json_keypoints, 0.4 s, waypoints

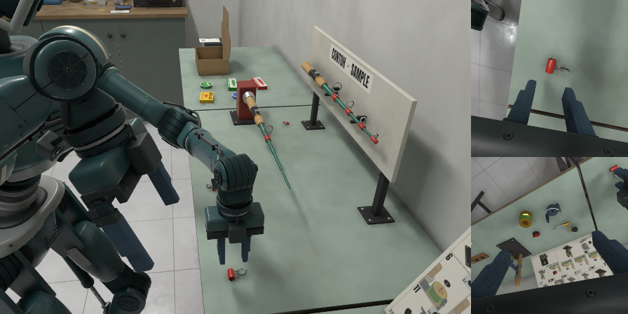R 416 -332 1179, 39 0 -92, 0 100 0, 110. L 487 -95 899, 0 0 -100, 96 28 0, 37. Base. Camera 549 -693 1505, -9 85 -52, 99 11 2
{"right": {"points": [369.7, -331.9, 1289.9, 416.1, -397.1, 1179.3, 416.3, -267.1, 1179.1]}, "left": {"points": [487.5, -95.4, 1018.9, 514.6, -87.5, 899.0, 460.3, -103.1, 898.9]}, "base": [0.0, 0.0, 0.000]}

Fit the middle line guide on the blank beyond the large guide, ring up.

{"right": {"points": [371.3, -332.0, 1268.5, 415.9, -397.0, 1157.2, 416.5, -267.0, 1157.4]}, "left": {"points": [487.5, -95.5, 996.9, 514.6, -87.5, 876.9, 460.3, -103.2, 876.9]}, "base": [0.1, 0.2, 0.000]}
